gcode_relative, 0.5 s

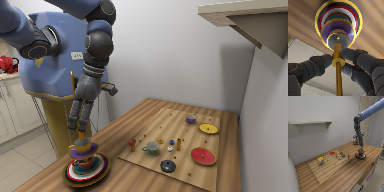R 529 -346 211, -28 -19 -94, 58 -81 -1, 13, tips 0 -17 176, 15 18 177, -15 19 177. Base. Camera 954 -622 475, -50 79 -35, 85 53 -1

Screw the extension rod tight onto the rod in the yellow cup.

G91 G1 X-0.3 Y-1.1 Z-21.6 A-0.7 B-2.1 C0.1 S0.0
